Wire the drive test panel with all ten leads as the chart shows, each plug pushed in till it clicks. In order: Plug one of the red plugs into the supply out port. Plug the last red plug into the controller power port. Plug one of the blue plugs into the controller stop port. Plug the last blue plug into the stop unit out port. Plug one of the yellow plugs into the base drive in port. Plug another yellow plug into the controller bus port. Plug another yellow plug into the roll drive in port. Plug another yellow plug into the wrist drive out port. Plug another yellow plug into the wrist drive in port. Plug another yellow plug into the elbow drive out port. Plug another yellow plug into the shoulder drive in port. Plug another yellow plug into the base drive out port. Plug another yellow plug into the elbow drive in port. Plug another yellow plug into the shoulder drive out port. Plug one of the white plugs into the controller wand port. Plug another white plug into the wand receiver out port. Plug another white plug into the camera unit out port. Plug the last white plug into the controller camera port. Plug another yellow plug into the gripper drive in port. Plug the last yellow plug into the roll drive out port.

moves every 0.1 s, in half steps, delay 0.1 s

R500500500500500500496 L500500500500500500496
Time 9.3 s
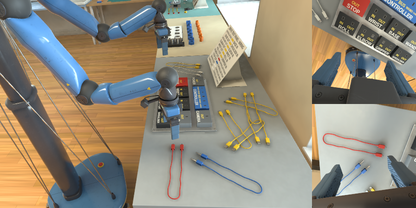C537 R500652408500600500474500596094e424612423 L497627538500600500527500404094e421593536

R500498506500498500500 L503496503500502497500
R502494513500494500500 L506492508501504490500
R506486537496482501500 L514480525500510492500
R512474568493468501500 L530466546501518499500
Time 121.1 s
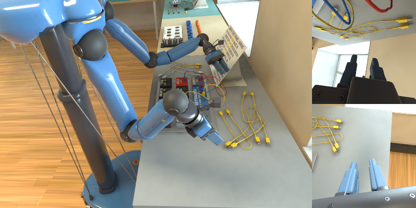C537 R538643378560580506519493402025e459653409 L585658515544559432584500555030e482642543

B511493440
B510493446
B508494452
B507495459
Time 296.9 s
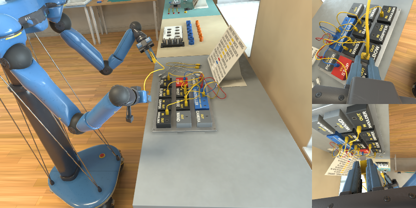C537 R477646453535561571406522528015e397659434 L483646551542568441410538480015e402660570

hold
hold
hold
hold
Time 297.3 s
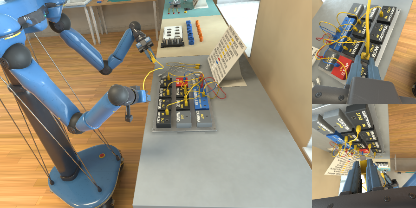C537 R476645453535561571406522528015e397659434 L483645551542568440410538480015e402660570

hold
hold
hold
R499508504499498501500 L497508497501502501500
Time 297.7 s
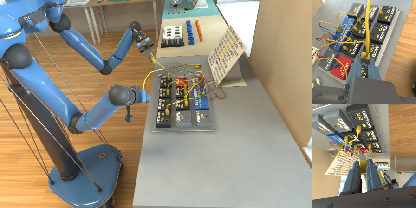C537 R476645453535561571406522528015e397659434 L483646551542568440410538480015e402660570

R496520510499496504500 L496524493503502506500
R493548524494494509500 L493556487507506513500
R493576538492490514500 L491584480512510517500
R505596544489486520500 L504600476513514524500
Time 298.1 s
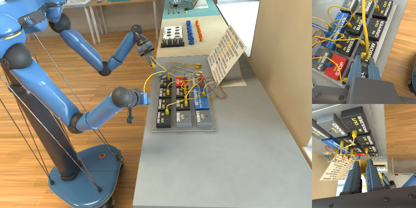C537 R475653457529564571404518523015e396660436 L482655549535573442407533485015e401661569

R523602542488484521500 L524602476514516528500
R551588533490486518500 L552582478513516530500
R574566519492488514500 L573558482512516528500
R578542509494492509500 L576536488507514524500
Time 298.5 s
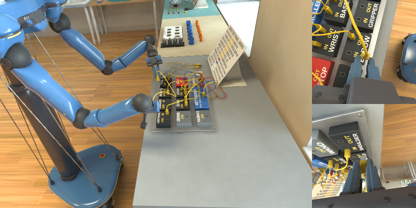C537 R483674465510572568401504511015e400657440 L489675544511584447401513499015e407658565

R568524502497496506500 L565520491506510517500
R544510498497498503500 L541508495504506510500
R521502498 L518500498
R507498499 L506496500500500500500
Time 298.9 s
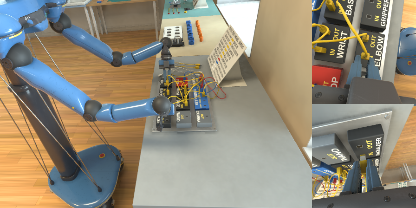C537 R496679466504574567400499507015e414647440 L501680542496586449400500507015e424644564

L501496501
hold
hold
L500500500
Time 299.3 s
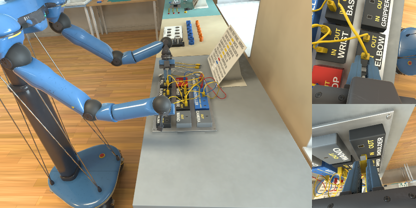C537 R496679466505574567400500507015e415646440 L502679542497586449400500507015e425643564

hold
R500506500 L500506500
R500518500500498500500 L500520500501500501500
R501526501 L500528500
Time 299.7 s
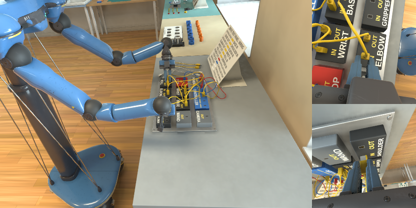C537 R496681466505574567400500507015e415646440 L502681542496586450400500507015e425643564

R503524500 L500526500
R500520500 L500522500
R499518499 L500518500
R500516500 L499514501
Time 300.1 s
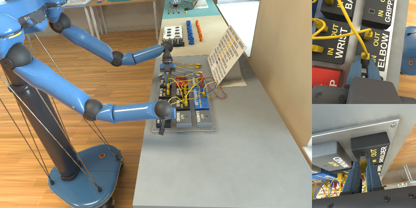C537 R497686466504574567400500506015e415646440 L502686542496586450400499507015e425644564

R500510500 L499512501
L501508499
L501508499
hold
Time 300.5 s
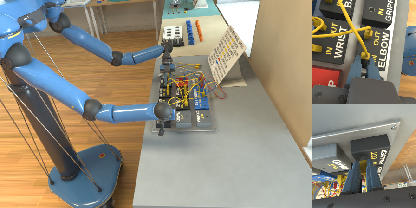C537 R496687466504574567400500506015e415646440 L502688542496586450400500507015e425644564

hold
R500512500499500501500 L500510500
R500520500499500504500 L500516500501500501500
R503520500 L501520499501500504500
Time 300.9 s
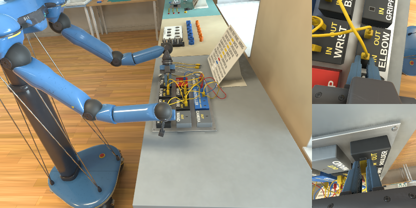C537 R496688466504574567400500506015e415646440 L502688542496586450400500507015e425644564

R503524500496500504500 L501526499503500506500
R501524501
hold
hold
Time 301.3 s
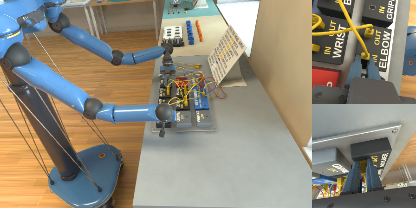C537 R496689466503574567400499506015e417644440 L502690542495586449400498507015e426642565

R500506500 L501506499
R500498500497500503510 L501498499503500503510
R500496500500500503507 L500496500501500501507
hold
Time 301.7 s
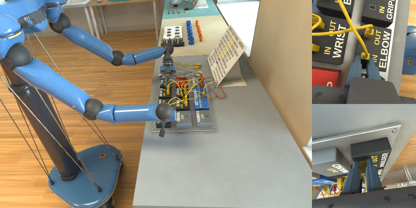C537 R497689466502575566400498506015e416645440 L502690542494586450400497507015e426643564

hold
R500496500
hold
R500498497 L500498500
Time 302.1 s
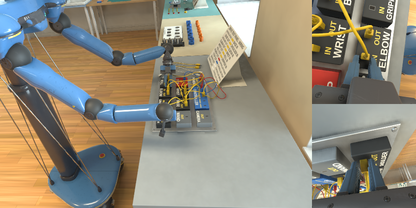C537 R497688466502574567400497506022e416645440 L502689542494587450400497507022e426643564

R500482486 L500492503
R500464475 L500482508
R497458469 L502464518
R497460472 L502450524
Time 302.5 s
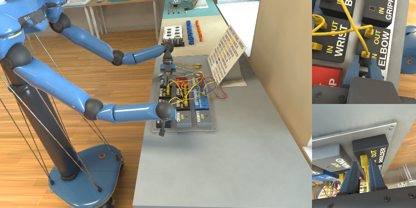C537 R497683462502575567400497506022e417644439 L502686544494587450400497507022e426643565

R500474483 L500458520
R500492494 L502476513
L501490504
hold
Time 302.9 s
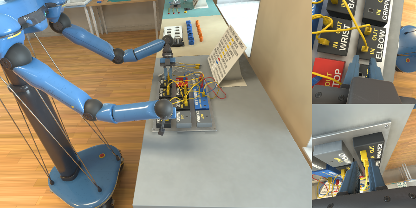C537 R496679459502575567400497506022e417643437 L503679547495587450400498507022e427641567

hold
hold
R500494500 L499494501
R500482500e499484501 L499482501e500482500
R500464500e499466501 L500466500e500464500
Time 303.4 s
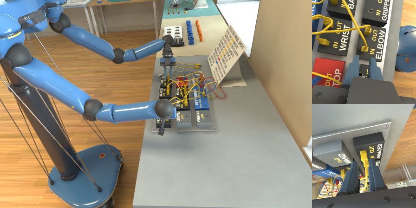C537 R496679459502574567400497506022e417643437 L502678547494587450400497507022e428640567

R497454500e499458501 L500454500e501456499
R497452500e499460501 L497452500e501458499
R500458500e500460500 L497456500e500460500
R500470500e499462501 L500470500e499462499
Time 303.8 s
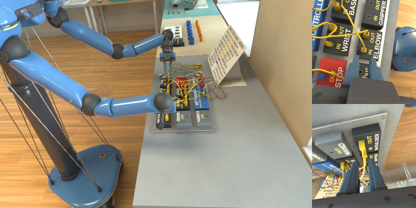C537 R496669459502575567400497506022e417635437 L503669547494587450400497507022e428632567

R500486500e499478501 Le500476500
R500498500 L500498500
hold
hold
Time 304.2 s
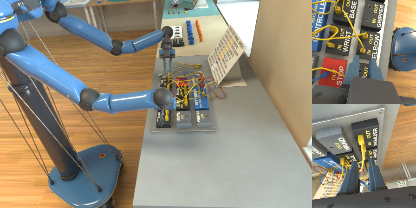C537 R496666459502575567400497506022e417629437 L502665547494587450400497507022e428627567

hold
R499476527499500499503 L496498496500496503503
R501456551 L491500489501492507500
R499468538500500500500 L480502475503480514500
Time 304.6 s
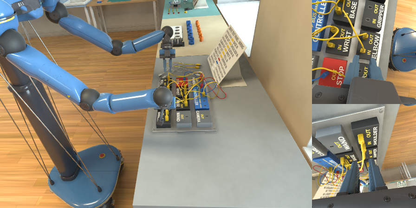C537 R496664461502575566400498506022e417630438 L502665547494587450400496506022e428627567

R500488511 L470502459502468521500
R500498500 L460502441503458528500
L453502431506450534500
L450502428506446534500
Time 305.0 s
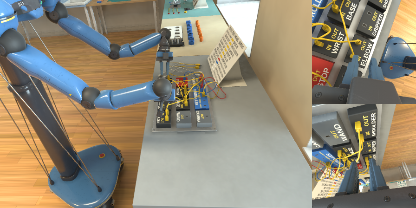C537 R497660466502575566400498506025e418630440 L496665538492587451403481483025e423632562

L451502430503444531500
L450504431503444531500
L450504431503444534500
L451502430503446537500
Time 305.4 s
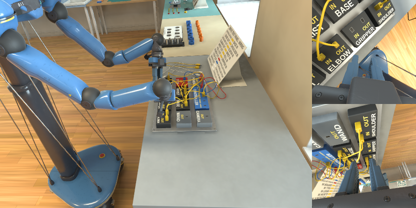C537 R497660466502575566400498506025e418630440 L485666523492587451426461444025e414640555

L453502428503446537500
L451504430506448537500
L451504430507448538500
L451502430509448540500
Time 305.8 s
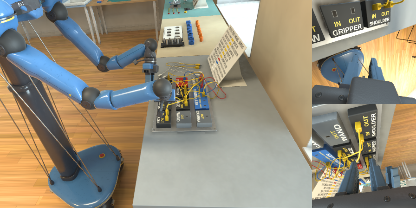C537 R497660466502575566400498506025e418630440 L474667507488586450468450420025e407644550

L450502431509450540500
L450502431512450539500
L451504430515450539500
L453504431515448537500
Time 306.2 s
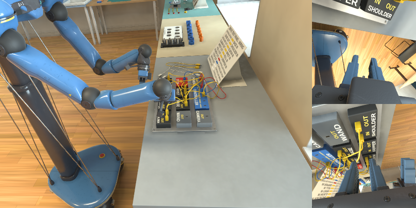C537 R497660466502575566400498506025e418630440 L463668491482586452516455412025e403646544

L454502433513448535500
L458502440512456531500
L464502451512464525500
L477500469507476515500
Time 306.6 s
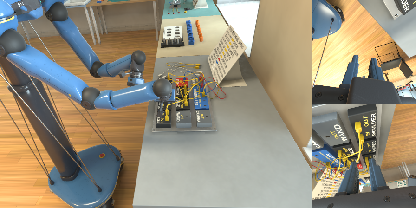C537 R497660466502575566400498506025e418630440 L452669477477586454558474423025e399646538

L490500485503486508500
L497500494
hold
hold
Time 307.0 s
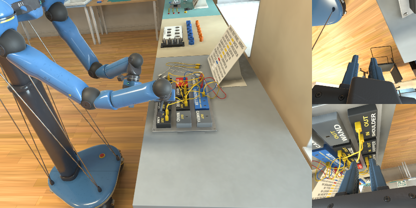C537 R497660466502575566400498506025e418630440 L449669472476586454569482430025e398646536

B501502500
B504507502
B507514504
B510522505
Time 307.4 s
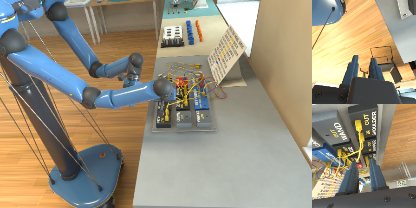C537 R498659468502574567400498506025e418630441 L450669474476586454569482430025e399646537

B514530507
L501500507 B517537509
B519542510
B521547511
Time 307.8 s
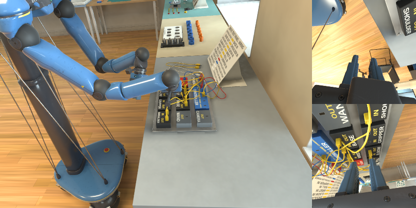C537 R506660486501575567400498504025e426630455 L459669491477586454571482432025e405646551

B524552512
B526556513
B527559514
B527561514
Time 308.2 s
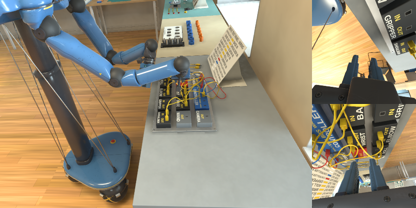C537 R519660516498575567400498500025e440630481 L471669519479586453573482434025e415646576

B528562514
B528562515
B528561515
B527559514
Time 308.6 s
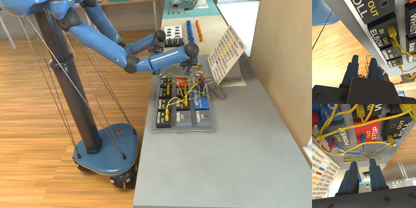C537 R533660552495575566400498495025e455630513 L485669552481585452576482438025e426646606

B526557513
B524554512
B522549511
B520543511
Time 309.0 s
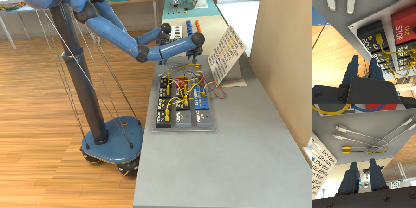C537 R543660584492575566400497491025e468630542 L496669583483585451579482441025e435646635

B517537509
B514531507
B511524505
B508516504
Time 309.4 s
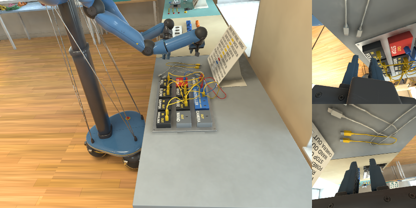C537 R549660604491575566401497489025e475630563 L502669602484585450580482443025e440646654

B505509503
hold
hold
hold
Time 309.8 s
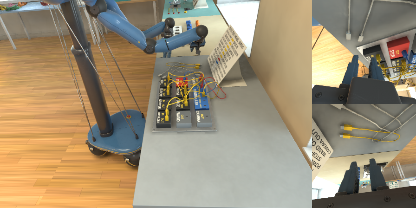C537 R551660609490575566401498488025e478630568 L503669606484585450580482443025e441646659

hold
hold
hold
hold
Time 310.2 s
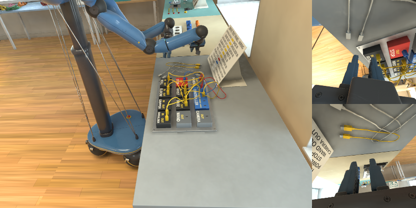C537 R551660609490575566401498488025e478630568 L503669606484585451580482443025e441646659

hold
hold
L500516497503502503500
L500540494506506508500
